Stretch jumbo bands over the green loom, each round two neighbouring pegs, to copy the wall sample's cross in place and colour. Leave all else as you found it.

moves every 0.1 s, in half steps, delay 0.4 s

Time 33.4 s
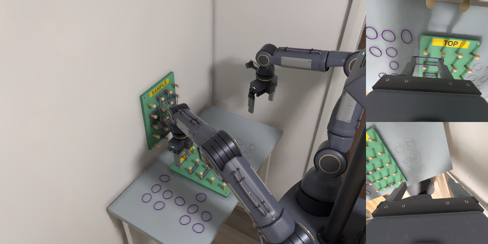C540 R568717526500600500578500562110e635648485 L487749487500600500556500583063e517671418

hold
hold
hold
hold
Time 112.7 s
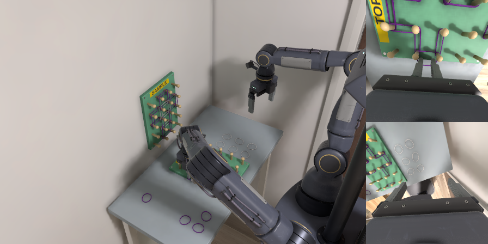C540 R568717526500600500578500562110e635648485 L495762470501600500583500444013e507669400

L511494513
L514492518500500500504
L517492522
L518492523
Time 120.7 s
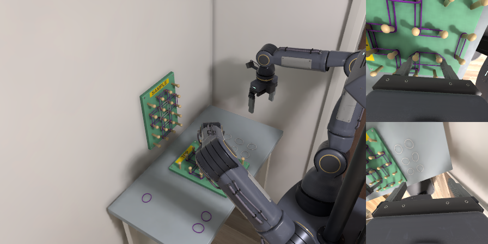C540 R568717526500600500578500562110e635648485 L514762475500600501583500444073e513666405

L495498489498500503490
L496498492496498502490
L497500493497498500490
L497500493499500502490
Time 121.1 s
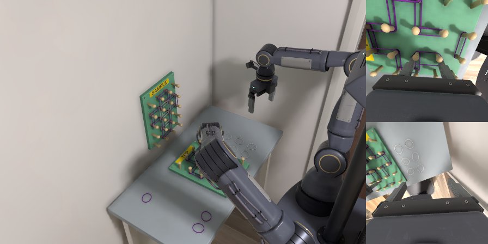C540 R568717526500600500578500562110e635648485 L514762474501600501582500443061e513666404

L497498493499500502490
L496498495499500502490
L496498495499500502490
L497498493499500502490
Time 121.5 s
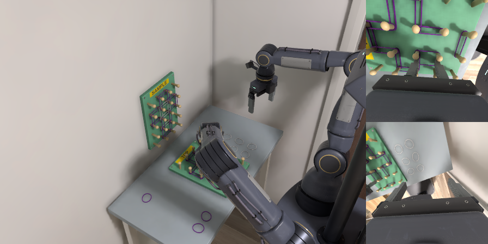C540 R568717526500600500578500562110e635648485 L513762474501600500583500444040e513666404

hold
hold
hold
L500498500
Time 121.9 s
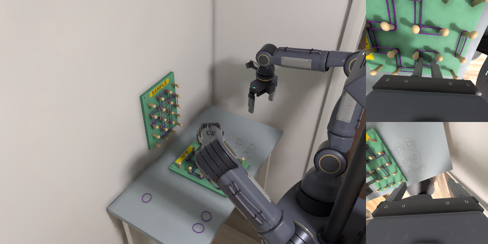C540 R568717526500600500578500562110e635648485 L513762474500600501582500443020e513666404

L505496506
L511494513
L514492518
L517492522
L517494524
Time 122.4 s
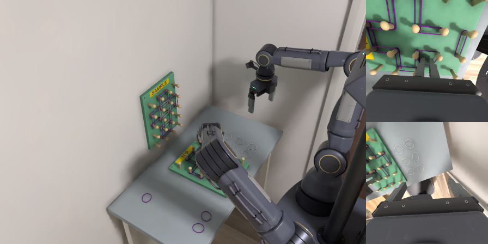C540 R568717526500600500578500562110e635648485 L513762474500600501583500443011e513666404

L516478519
L511450513
L507446505
L503470502
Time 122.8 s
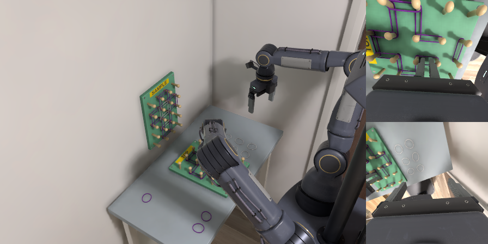C540 R568717526500600500578500562110e635648485 L516761478500600500583500444011e514667408

hold
hold
hold
L496492485500500500489e490498486
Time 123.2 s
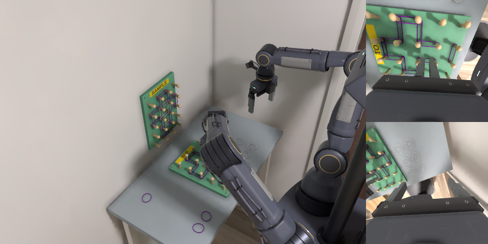C540 R568717526500600500578500562110e635648485 L518753481500600500583501444011e517665408

L492484467
L483486441
L476494419
L474498405
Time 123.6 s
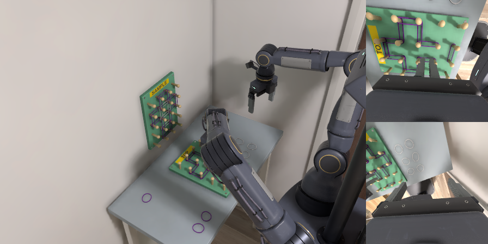C540 R568717526500600500578500562110e635648485 L518752481500600500583500444011e517665408

L474498403
L474498403
L472498401
L472500404
